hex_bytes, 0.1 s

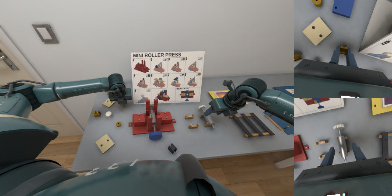R 323 420 328, -4 96 29, 99 1 12, 54. L -141 462 441, -6 94 35, 99 1 14, 20. Base. Camera 497, 0 70 72, 100 0 0

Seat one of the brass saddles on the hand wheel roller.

80080080080080080081C84783071B78C7E58EFFFF800800800
